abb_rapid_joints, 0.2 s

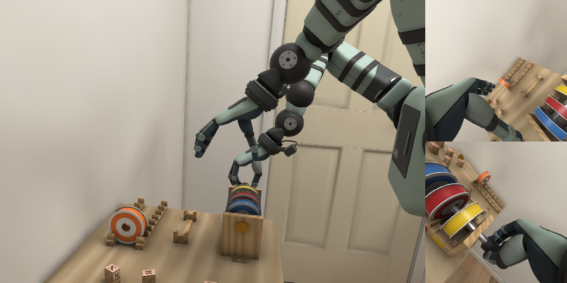R joints 125 18 54 125 47 22 -4, 452 -41 877, -1 6 -100, 97 26 0, 21, tips 12 22 104, 17 56 105, 3 56 105, -10 50 102. L joints 150 24 57 127 69 -5 17, 447 142 1016, 0 2 -100, -97 -23 0, 81, tips 13 14 102, 18 -93 103, 3 -93 103, -10 -94 100. Torso joints 663. Base. Camera 277 686 1186, 34 -91 -25, -93 -36 5
T_ROB_R: MoveAbsJ [124.8,18.2,53.9,124.6,46.9,22.2,-3.7], vmax, fine, tool0;
T_ROB_R: g_MoveTo 21.3;
T_ROB_R: Set_thumb [11.6,21.9,104.0];
T_ROB_R: Set_index [17.1,55.8,105.5];
T_ROB_R: Set_middle [2.8,55.8,105.4];
T_ROB_R: Set_ring [-10.3,49.7,102.3];
T_ROB_L: MoveAbsJ [149.6,24.4,57.3,127.0,68.5,-5.1,17.1], vmax, fine, tool0;
T_ROB_L: g_MoveTo 80.6;
T_ROB_L: Set_thumb [12.9,14.1,101.7];
T_ROB_L: Set_index [17.5,-93.0,102.7];
T_ROB_L: Set_middle [2.9,-93.3,102.9];
T_ROB_L: Set_ring [-10.3,-93.7,100.0];
Set_torso [663.0];
Set_base [0.0,0.0,0.0];

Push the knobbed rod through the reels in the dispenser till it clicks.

T_ROB_R: MoveAbsJ [125.0,16.5,54.7,124.5,47.6,22.0,-1.7], vmax, fine, tool0;
T_ROB_R: g_MoveTo 5.9;
T_ROB_R: Set_thumb [16.6,58.9,86.0];
T_ROB_R: Set_index [17.1,31.8,95.5];
T_ROB_R: Set_middle [3.8,41.8,100.4];
T_ROB_R: Set_ring [-10.3,49.6,102.3];
T_ROB_L: Set_thumb [13.0,13.9,101.7];
T_ROB_L: Set_index [17.5,-93.3,102.3];
T_ROB_L: Set_middle [3.0,-93.4,102.8];
T_ROB_L: Set_ring [-10.2,-93.9,100.0];
Set_base [0.0,0.2,0.0];
